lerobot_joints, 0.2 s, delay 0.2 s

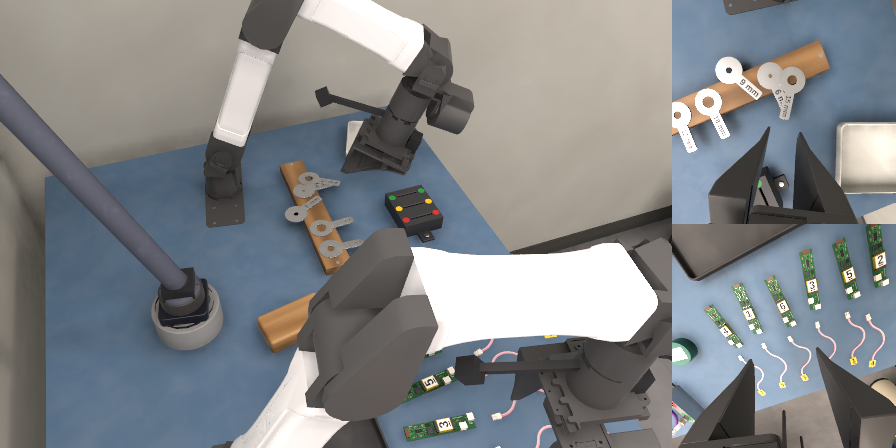R joints 0 25 74 82 89 2, 397 -293 121, -1 2 -100, 3 100 2, 75. L joints 14 21 96 83 90 -10, 290 250 75, -34 9 -94, 40 92 -6, 34. Camera 138 -543 740, 11 69 -71, 99 -16 0
{"right_j1.pos": 0.3, "right_j2.pos": 25.2, "right_j3.pos": 73.8, "right_j4.pos": 81.6, "right_j5.pos": 88.6, "right_j6.pos": 2.1, "right_grip.pos": 100, "left_j1.pos": 14.3, "left_j2.pos": 21.5, "left_j3.pos": 96.4, "left_j4.pos": 82.5, "left_j5.pos": 90.3, "left_j6.pos": -9.8, "left_grip.pos": 45}

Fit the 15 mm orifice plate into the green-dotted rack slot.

{"right_j1.pos": 0.3, "right_j2.pos": 25.2, "right_j3.pos": 73.8, "right_j4.pos": 81.6, "right_j5.pos": 88.6, "right_j6.pos": 2.1, "right_grip.pos": 100, "left_j1.pos": 14.6, "left_j2.pos": 23.3, "left_j3.pos": 98.0, "left_j4.pos": 81.9, "left_j5.pos": 90.5, "left_j6.pos": -10.9, "left_grip.pos": 45}
